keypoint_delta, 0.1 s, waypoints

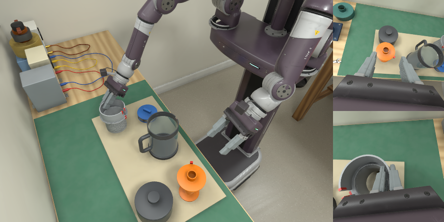R -266 752 700, -54 69 -49, -67 0 74, 12. L 155 581 394, -62 73 -28, -42 0 91, 58. Camera 1678, 0 75 66, 100 0 0

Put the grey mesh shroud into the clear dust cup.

R501466499492500508508500492 L500500499501499502500499501
